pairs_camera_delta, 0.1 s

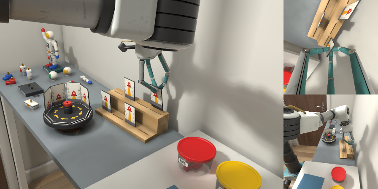R 50 -20 962, 19 75 64, 67 -57 47, 0, tips 0 -8 198, 4 3 199, -4 3 199. Base. Camera 583, 4 -89 -45

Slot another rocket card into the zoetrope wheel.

position x=+1 y=-23 z=-13 rotation rx=-0.1 ry=+0.1 rz=+0.0 grip=+15 thumb thumb_x=+0 thumb_y=+15 thumb_z=-5 index index_x=-19 index_y=-11 index_z=-9 middle middle_x=+19 middle_y=-12 middle_z=-9 | base forward=+0 left=+0 turn_left=+0.0
